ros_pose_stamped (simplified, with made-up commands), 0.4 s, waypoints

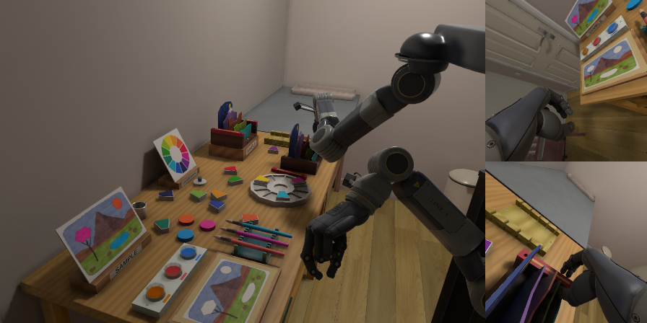R 113 -735 69, 1 0 -100, -50 -87 0, 24, tips 15 27 124, 24 66 125, 6 67 125, -10 41 60, -21 40 54. L 431 138 154, 9 38 -92, -100 0 -10, 12, tips 15 -33 125, 23 -60 126, 6 -61 125, -10 -40 66, -22 -39 60. Base. Camera 693 654 621, -17 -90 -41, -99 17 4
right_pose: {position: {x: 0.1134, y: -0.7348, z: 0.0688}, orientation: {x: -0.967, y: 0.257, z: -0.005, w: 0.000}}
right_gripper: {position: 0.0240}
right_thumb: {thumb_x: 0.0151, thumb_y: 0.0275, thumb_z: 0.1242}
right_index: {index_x: 0.0237, index_y: 0.0664, index_z: 0.1251}
right_middle: {middle_x: 0.0064, middle_y: 0.0666, middle_z: 0.1255}
right_ring: {ring_x: -0.0098, ring_y: 0.0411, ring_z: 0.0595}
right_little: {little_x: -0.0215, little_y: 0.0400, little_z: 0.0537}
left_pose: {position: {x: 0.4315, y: 0.1377, z: 0.1536}, orientation: {x: -0.699, y: 0.688, z: 0.101, w: 0.170}}
left_gripper: {position: 0.0123}
left_thumb: {thumb_x: 0.0152, thumb_y: -0.0333, thumb_z: 0.1246}
left_index: {index_x: 0.0234, index_y: -0.0604, index_z: 0.1256}
left_middle: {middle_x: 0.0062, middle_y: -0.0608, middle_z: 0.1251}
left_ring: {ring_x: -0.0101, ring_y: -0.0404, ring_z: 0.0659}
left_little: {little_x: -0.0216, little_y: -0.0386, little_z: 0.0595}
base: {forward: 0.0000, left: 0.0000, turn_left: 0.000}

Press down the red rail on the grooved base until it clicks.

right_pose: {position: {x: 0.1131, y: -0.7359, z: 0.0713}, orientation: {x: -0.966, y: 0.257, z: -0.011, w: 0.022}}
right_gripper: {position: 0.0248}
right_thumb: {thumb_x: 0.0152, thumb_y: 0.0274, thumb_z: 0.1243}
right_index: {index_x: 0.0237, index_y: 0.0658, index_z: 0.1251}
right_middle: {middle_x: 0.0064, middle_y: 0.0667, middle_z: 0.1254}
right_ring: {ring_x: -0.0098, ring_y: 0.0388, ring_z: 0.0638}
right_little: {little_x: -0.0206, little_y: 0.0382, little_z: 0.0581}
left_pose: {position: {x: 0.4310, y: 0.1381, z: 0.1537}, orientation: {x: -0.699, y: 0.688, z: 0.101, w: 0.169}}
left_gripper: {position: 0.0125}
left_thumb: {thumb_x: 0.0144, thumb_y: -0.0331, thumb_z: 0.1247}
left_index: {index_x: 0.0233, index_y: -0.0604, index_z: 0.1256}
left_middle: {middle_x: 0.0061, middle_y: -0.0609, middle_z: 0.1251}
left_ring: {ring_x: -0.0102, ring_y: -0.0404, ring_z: 0.0655}
left_little: {little_x: -0.0209, little_y: -0.0388, little_z: 0.0589}
base: {forward: 0.0004, left: -0.0005, turn_left: 0.000}
